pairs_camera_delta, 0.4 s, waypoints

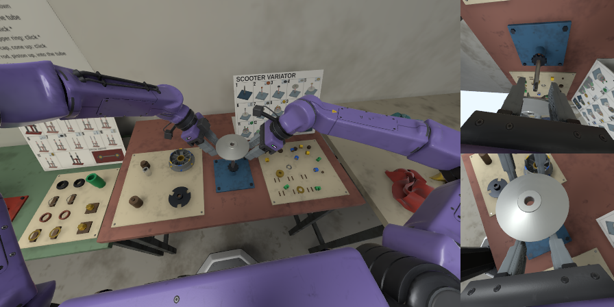R 69 -11 550, -57 44 70, 13 -79 60, 40. L -56 -23 561, 56 56 61, 13 -79 60, 41. Base. Head -9 53. Camera 604, 0 -61 -80

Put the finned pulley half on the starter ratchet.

R: position x=+5 y=-2 z=+2 rotation rx=+0.0 ry=+0.4 rz=+0.0 grip=-1 | L: position x=+5 y=-2 z=+1 rotation rx=+0.0 ry=+0.1 rz=-0.6 grip=-1 | base forward=-1 left=+0 turn_left=+0.1
